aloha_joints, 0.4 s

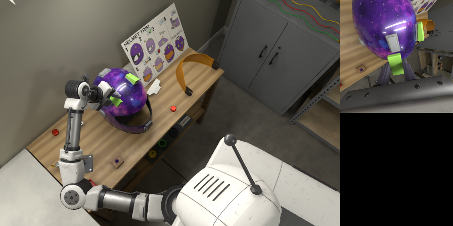R joints -27 84 61 95 -109 -96 125, 694 -241 1099, -20 -48 -85, -24 -82 52, 31. Torso joints 652. Base. Camera 259 133 2083, 19 -41 -89, -86 -51 5
[-0.475, 1.472, 1.060, 1.652, -1.904, -1.683, 2.183, 0.28, 0.652, 0.000, 0.000, 0.000]

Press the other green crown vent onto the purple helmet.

[-0.456, 1.420, 1.051, 1.604, -1.854, -1.617, 2.246, 0.00, 0.652, 0.000, 0.000, 0.000]
